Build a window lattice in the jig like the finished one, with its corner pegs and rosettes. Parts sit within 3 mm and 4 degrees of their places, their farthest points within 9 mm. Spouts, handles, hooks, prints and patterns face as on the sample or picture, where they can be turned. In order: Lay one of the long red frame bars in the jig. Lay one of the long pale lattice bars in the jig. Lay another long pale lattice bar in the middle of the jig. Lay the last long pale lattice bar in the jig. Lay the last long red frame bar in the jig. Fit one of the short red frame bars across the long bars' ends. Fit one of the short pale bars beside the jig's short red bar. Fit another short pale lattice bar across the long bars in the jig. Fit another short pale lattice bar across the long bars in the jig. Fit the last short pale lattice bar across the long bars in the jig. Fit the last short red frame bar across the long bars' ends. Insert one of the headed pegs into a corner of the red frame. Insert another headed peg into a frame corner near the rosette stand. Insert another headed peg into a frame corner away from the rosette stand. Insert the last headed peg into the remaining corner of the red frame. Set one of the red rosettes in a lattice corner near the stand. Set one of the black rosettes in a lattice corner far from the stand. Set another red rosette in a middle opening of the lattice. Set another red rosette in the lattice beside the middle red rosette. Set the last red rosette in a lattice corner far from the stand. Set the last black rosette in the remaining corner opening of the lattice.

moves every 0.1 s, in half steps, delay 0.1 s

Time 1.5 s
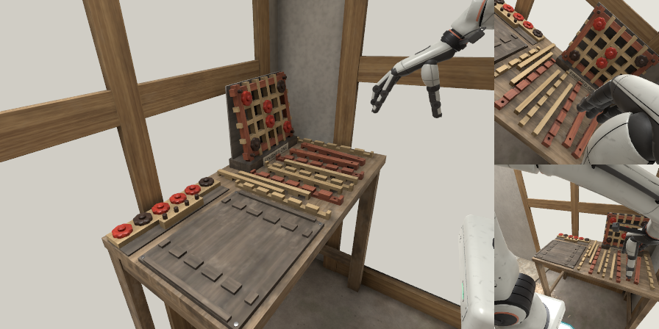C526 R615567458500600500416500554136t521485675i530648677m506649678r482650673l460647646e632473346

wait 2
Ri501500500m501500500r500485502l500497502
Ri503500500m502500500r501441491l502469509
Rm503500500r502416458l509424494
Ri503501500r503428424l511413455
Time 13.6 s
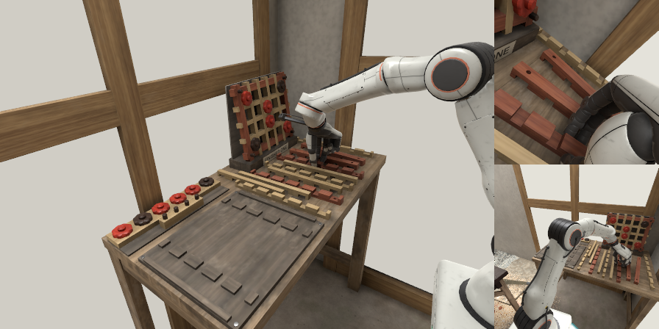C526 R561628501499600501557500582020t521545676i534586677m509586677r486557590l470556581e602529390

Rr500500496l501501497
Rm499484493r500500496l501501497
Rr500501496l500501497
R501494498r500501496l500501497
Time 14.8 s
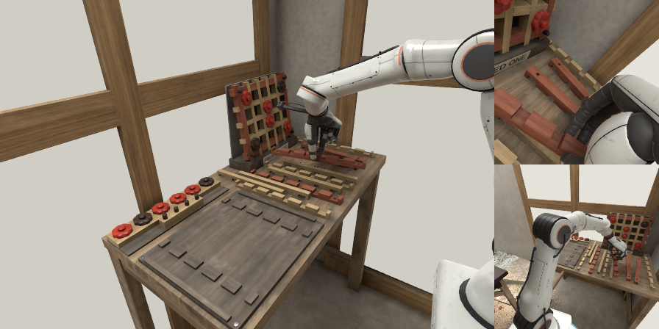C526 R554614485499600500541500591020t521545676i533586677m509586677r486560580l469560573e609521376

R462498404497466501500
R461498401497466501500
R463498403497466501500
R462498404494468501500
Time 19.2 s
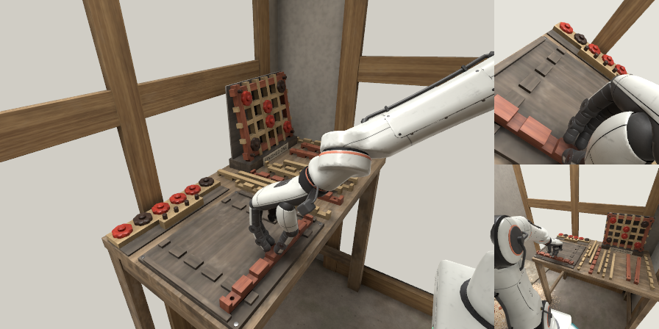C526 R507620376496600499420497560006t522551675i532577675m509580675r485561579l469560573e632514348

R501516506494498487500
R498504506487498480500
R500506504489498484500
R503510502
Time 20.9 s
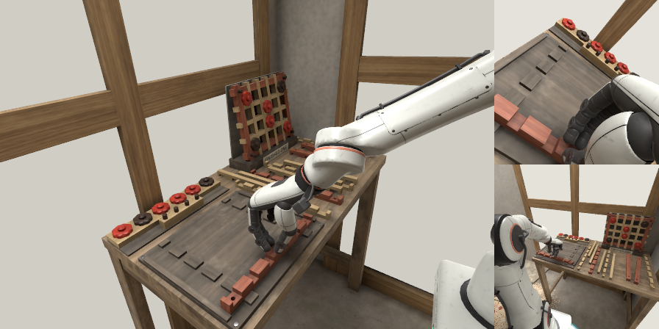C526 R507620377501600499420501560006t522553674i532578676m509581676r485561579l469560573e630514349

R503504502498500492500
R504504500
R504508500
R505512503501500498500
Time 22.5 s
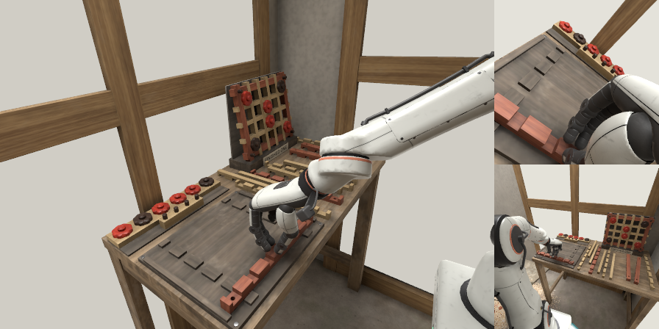C526 R508620376499600503421497561006t522552674i532578676m509581676r485561579l469560573e631514349

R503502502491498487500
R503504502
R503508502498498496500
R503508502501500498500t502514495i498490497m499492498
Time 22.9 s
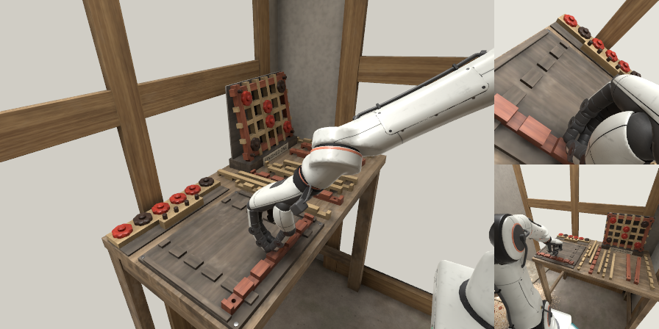C526 R508621377504600499420503560000t523565670i533578676m509575673r485561579l469560573e629514349

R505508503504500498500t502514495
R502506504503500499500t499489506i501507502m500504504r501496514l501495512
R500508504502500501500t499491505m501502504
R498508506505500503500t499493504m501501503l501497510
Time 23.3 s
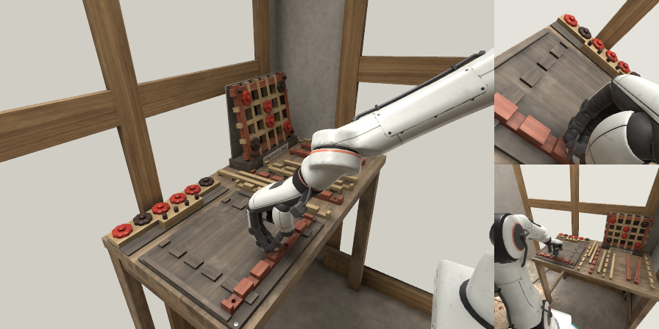C526 R507621377502600501420501560000t523562674i533584677m509576677r486557592l469555583e629514349

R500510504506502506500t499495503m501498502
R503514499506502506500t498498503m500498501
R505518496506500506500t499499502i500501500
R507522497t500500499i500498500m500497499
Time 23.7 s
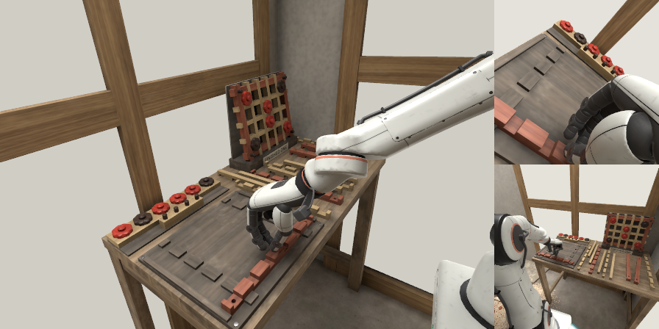C526 R507620377498600505420495560000t521562676i533585678m509575679r486557593l470555585e631514349

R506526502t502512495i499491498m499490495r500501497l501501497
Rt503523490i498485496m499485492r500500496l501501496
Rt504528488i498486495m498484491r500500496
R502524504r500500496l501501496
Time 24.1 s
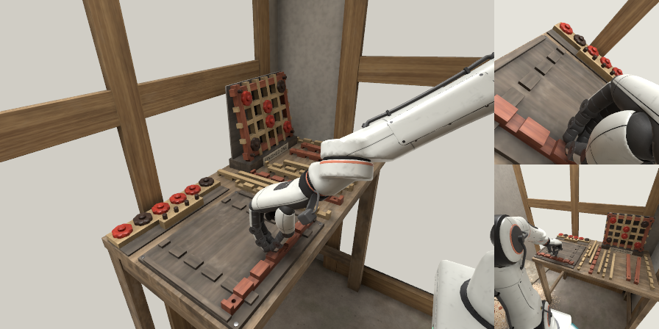C526 R507621377497600505420495560000t522564674i533577676m509573677r486557590l470556581e631514348

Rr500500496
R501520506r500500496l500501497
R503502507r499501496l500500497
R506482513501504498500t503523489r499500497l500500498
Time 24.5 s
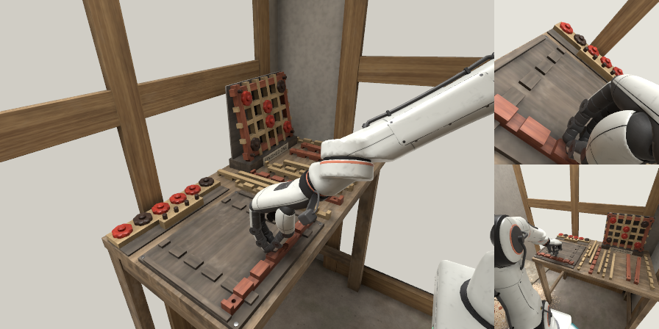C526 R508621377498600505420495560000t522567673i533578676m507571677r486557585l470557577e632514348

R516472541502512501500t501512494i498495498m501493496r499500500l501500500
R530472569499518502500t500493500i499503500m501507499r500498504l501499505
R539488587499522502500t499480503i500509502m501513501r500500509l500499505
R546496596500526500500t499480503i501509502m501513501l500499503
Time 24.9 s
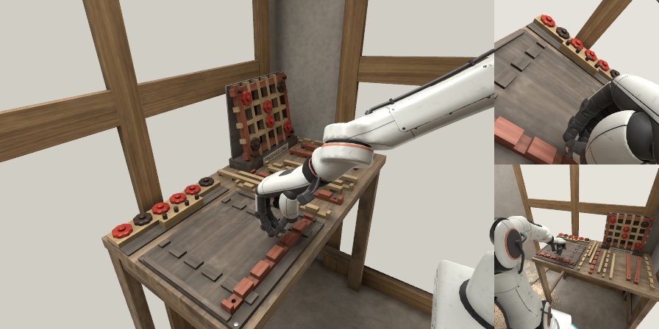C526 R513616390498600505428495569000t523561674i533582677m508577676r486556588l470556580e636514347

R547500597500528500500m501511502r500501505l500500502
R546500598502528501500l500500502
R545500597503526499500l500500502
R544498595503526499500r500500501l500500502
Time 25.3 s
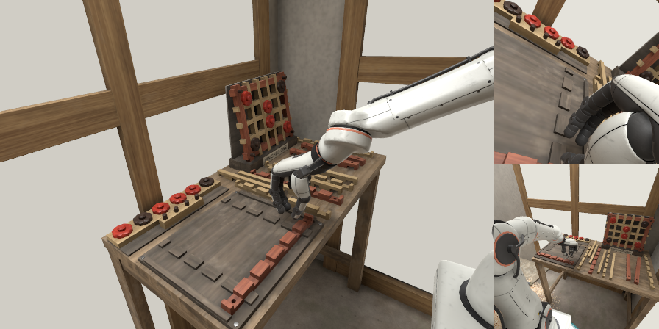C526 R524616411498600504443495582021t522546676i534588678m509588678r486557593l469556583e636514346

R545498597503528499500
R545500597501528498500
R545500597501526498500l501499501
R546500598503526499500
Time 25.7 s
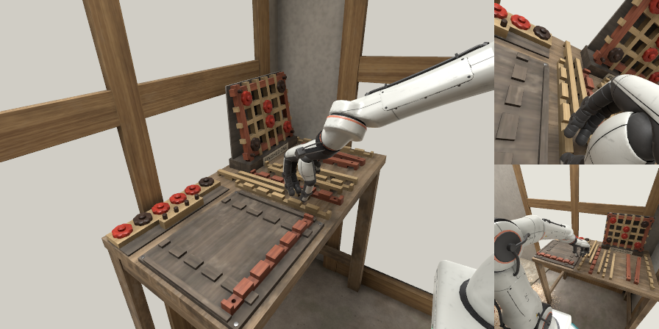C526 R534616432499600503460497592021t522545676i534588678m509588678r486557594l469556584e631514348

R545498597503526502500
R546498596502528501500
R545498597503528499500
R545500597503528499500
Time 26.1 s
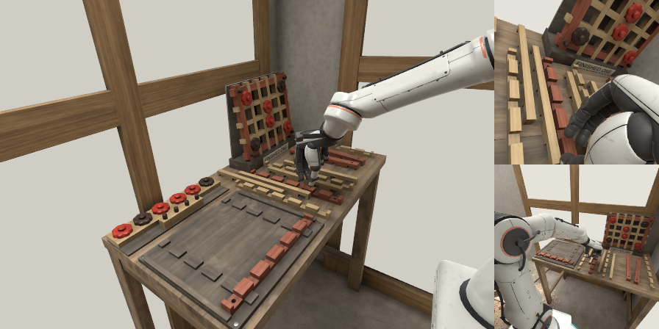C526 R545616456499600503482497598021t522545676i534588678m509588678r486557594l470555585e626514353

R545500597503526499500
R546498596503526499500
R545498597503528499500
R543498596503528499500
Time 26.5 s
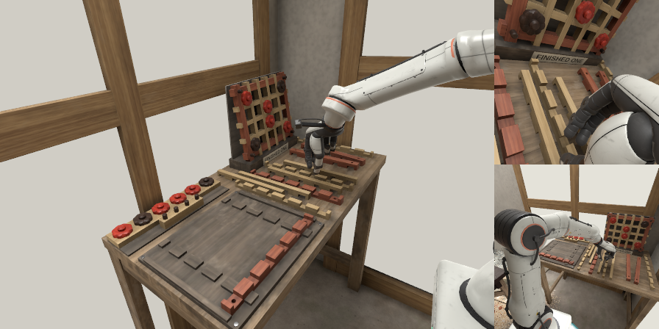C526 R555616477499600503502497600021t522545676i534588678m509588678r486557594l470555585e619516363

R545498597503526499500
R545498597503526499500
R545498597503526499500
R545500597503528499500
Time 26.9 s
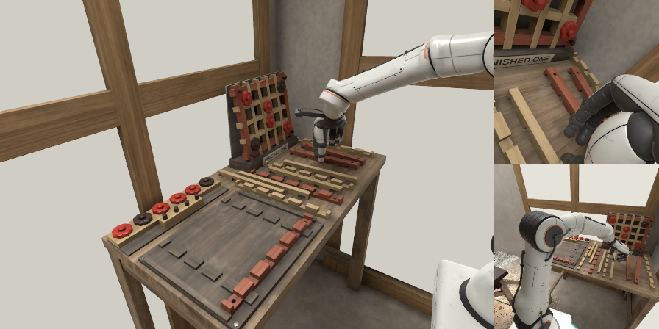C526 R565616498500600503522497598021t522545676i534588678m509588678r486557594l470555584e614520376

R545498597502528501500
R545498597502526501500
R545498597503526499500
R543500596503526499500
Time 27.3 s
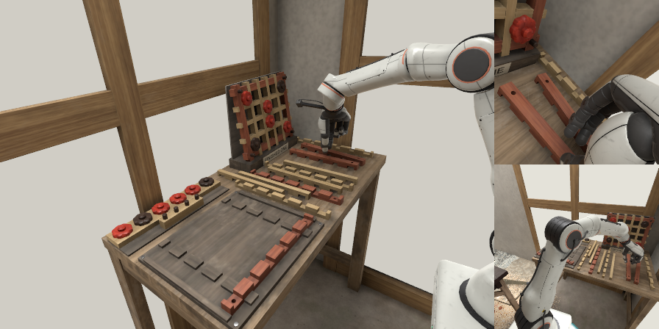C526 R574616516499600502538498592021t522545676i534588678m509588678r486557594l470555585e610527392

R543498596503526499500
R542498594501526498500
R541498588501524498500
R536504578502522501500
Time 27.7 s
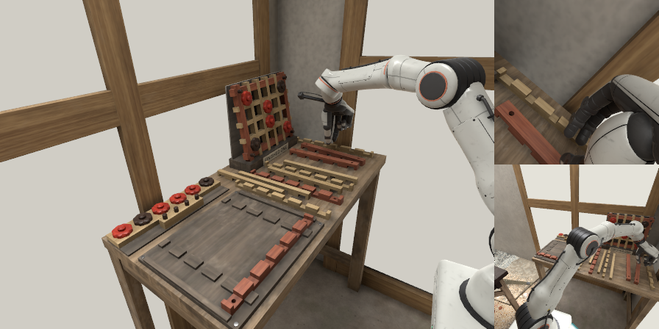C526 R585617539500600501557499582021t522545676i534588678m509588678r486557594l470555585e607542409

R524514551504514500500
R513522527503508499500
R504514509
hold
